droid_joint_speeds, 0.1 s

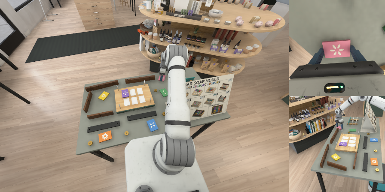R joints 14 62 66 0 51 104, 724 -170 837, 0 0 -100, -88 47 0, 80. Torso joints 540. Base. Camera -4 137 1563, 59 -11 -80, -18 -98 0

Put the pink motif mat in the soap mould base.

[0.00, -0.06, 0.02, 0.00, 0.04, 0.00, 0.36, 0.001, 0.000, 0.000, 0.00]
